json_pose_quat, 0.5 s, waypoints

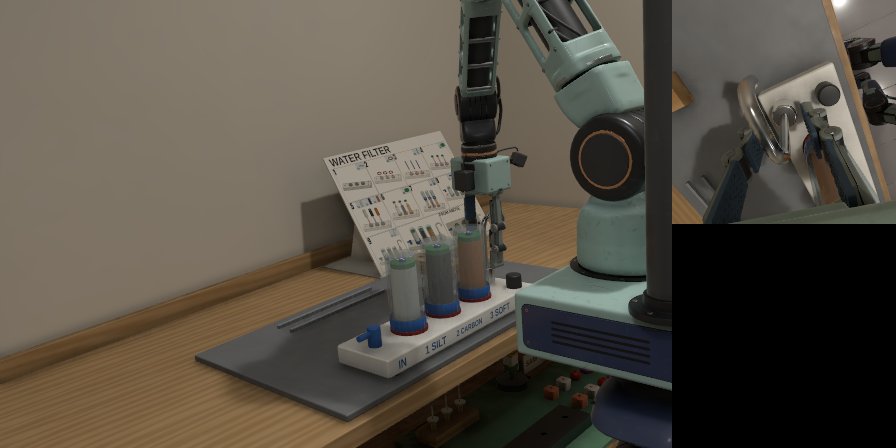R 403 -201 961, 0 0 -100, -99 17 0, 44. Base. Camera -392 891 1353, 72 -66 -22, -69 -72 -11
{"arm": {"position": [0.403, -0.201, 0.961], "rotation": [0.000, 0.645, -0.764, 0.000], "gripper": 0.044}, "base": [0.000, 0.000, 0.000]}

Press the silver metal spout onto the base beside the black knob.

{"arm": {"position": [0.403, -0.206, 1.087]}}
